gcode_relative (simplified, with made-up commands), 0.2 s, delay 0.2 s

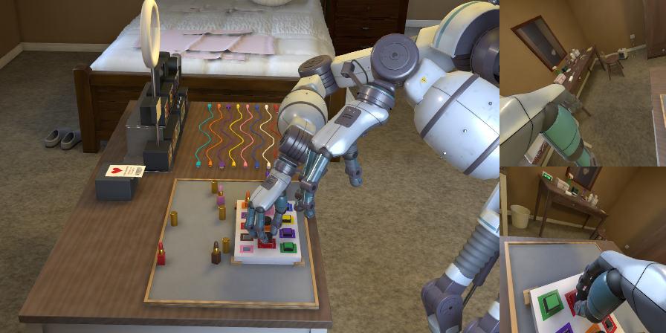R 683 -156 68, 0 0 -100, 96 27 0, 20, tips 21 35 153, 34 76 155, 9 76 154. L 749 258 430, 0 0 -100, -94 -34 0, 119, tips 22 14 152, 30 -130 154, 6 -130 154. Camera 1245 1067 962, -34 -82 -46, -93 38 2

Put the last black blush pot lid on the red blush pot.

T1 G91 G1 X0.2 Y-0.2 Z0.7 A0.0 B-0.1 C-12.7 S5.8
